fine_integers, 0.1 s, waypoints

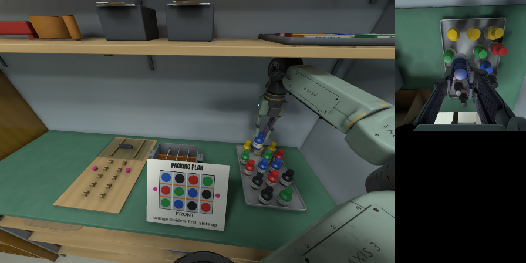R 719 -205 185, 0 0 -100, -3 -100 0, 22. Base. Camera 243 9 527, 80 9 -60, 11 -99 0
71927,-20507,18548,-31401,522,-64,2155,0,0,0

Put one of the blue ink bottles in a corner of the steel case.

71677,-18231,18547,-31418,62,-59,1655,1,-57,0
